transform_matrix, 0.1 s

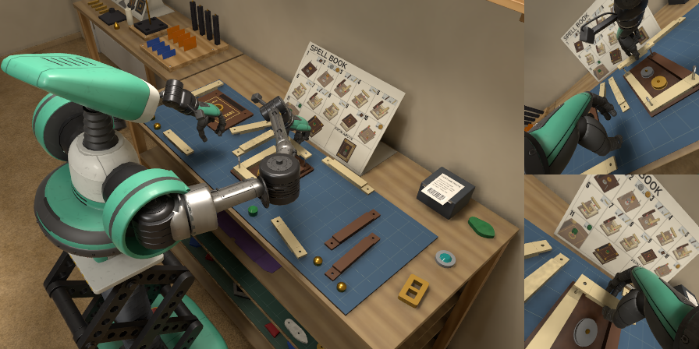R 633 -12 86, 0 2 -100, 100 1 0, 24, tips 14 27 124, 24 66 125, 7 66 125, -10 41 61, -21 40 55. L 417 137 137, 0 0 -100, -100 -1 0, 36, tips 15 -21 124, 23 -72 125, 7 -73 125, -10 -41 66, -22 -39 59. Base. Camera -193 -859 1081, 46 56 -70, 77 -63 0
right matrix: -0.006 1.000 -0.001 0.633 1.000 0.006 0.017 -0.012 0.017 -0.001 -1.000 0.086; gripper: 0.024; thumb: 0.014 0.027 0.124; index: 0.024 0.066 0.125; middle: 0.007 0.066 0.125; ring: -0.010 0.041 0.061; little: -0.021 0.040 0.055
left matrix: 0.011 -1.000 0.000 0.417 -1.000 -0.011 0.003 0.137 -0.003 0.000 -1.000 0.137; gripper: 0.036; thumb: 0.015 -0.021 0.124; index: 0.023 -0.072 0.125; middle: 0.007 -0.073 0.125; ring: -0.010 -0.041 0.066; little: -0.022 -0.039 0.059
base: 0.000 0.000 0.000

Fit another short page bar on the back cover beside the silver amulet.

right matrix: -0.006 1.000 -0.002 0.633 1.000 0.006 0.017 -0.012 0.017 -0.002 -1.000 0.075; gripper: 0.009; thumb: 0.014 0.030 0.123; index: 0.023 0.064 0.125; middle: 0.007 0.064 0.125
left matrix: 0.011 -1.000 -0.001 0.417 -1.000 -0.011 0.002 0.137 -0.002 0.000 -1.000 0.137; gripper: 0.037; middle: 0.006 -0.073 0.125; little: -0.021 -0.039 0.060
